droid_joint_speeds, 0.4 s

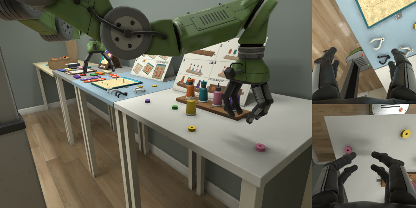R joints 24 -28 71 60 47 -128 -65, 417 -345 81, 1 1 -100, 5 100 1, 35, tips 19 -25 147, 18 26 147, -18 25 147, -18 -25 147. L joints 41 -33 88 51 130 134 -122, 360 441 135, 0 0 -100, 86 -52 0, 126, tips 18 74 147, 18 -74 147, -18 -74 147, -18 74 147. Torso joints 822. Base. Camera -92 -604 297, 59 74 -32, 77 -63 -5

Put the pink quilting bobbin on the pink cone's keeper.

[0.38, 0.08, -0.18, 0.03, -0.08, 0.12, -0.45, 0.72, 0.000, 0.000, 0.000, 0.000, 0.000, 0.000, 0.000, 0.000, 0.000, 0.000, 0.000, 0.000, 0.00, 0.00, -0.01, 0.00, 0.00, 0.00, 0.00, 0.00, 0.000, 0.000, 0.000, 0.000, 0.000, 0.000, 0.000, 0.000, 0.000, 0.000, 0.000, 0.000, 0.001, 0.000, 0.000, 0.000]
